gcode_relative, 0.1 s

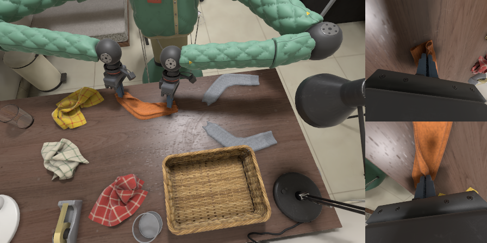R 529 -231 29, 25 -9 -97, 91 -32 26, 3. L 603 -15 30, 38 -13 -91, 86 -31 41, 3. Base. Camera 997 16 740, -40 2 -92, 9 100 -1

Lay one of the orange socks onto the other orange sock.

T1 G91 G1 X0.0 Y0.0 Z0.0 A0.0 B0.0 C0.0 S17.9
T2 G91 G1 X-0.2 Y-0.4 Z-0.1 A0.0 B0.0 C0.0 S18.0
